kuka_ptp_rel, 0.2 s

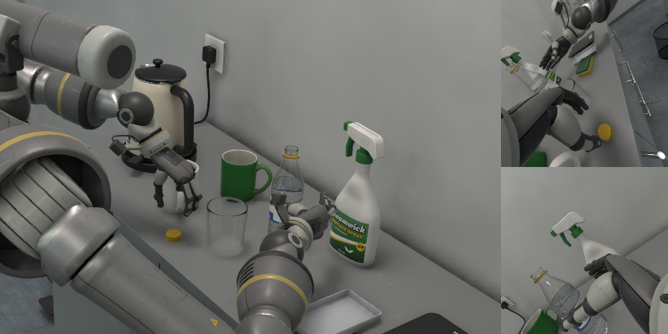R joints 75 43 -52 102 2 -15 139, 786 -71 141, 33 94 -11, 94 -34 0, 81, tips 13 -9 104, 18 87 105, 3 88 105, -11 88 102, -24 87 86. L joints 107 59 -81 118 78 -50 -2, 638 127 76, 0 0 -100, -50 87 0, 47, tips 12 -9 105, 20 -69 105, 5 -69 105, -9 -34 56, -18 -33 50. Torso joints 101. Camera -145 -1087 865, 56 70 -43, 80 -60 7

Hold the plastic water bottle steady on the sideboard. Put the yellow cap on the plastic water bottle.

R: PTP_REL {A1 -0.48, A2 -2.17, A3 0.30, A4 -1.86, A5 -0.74, A6 0.41, A7 -0.56}
L: PTP_REL {A1 -1.13, A2 -0.40, A3 -0.39, A4 -0.78, A5 -0.96, A6 0.97, A7 -0.33}
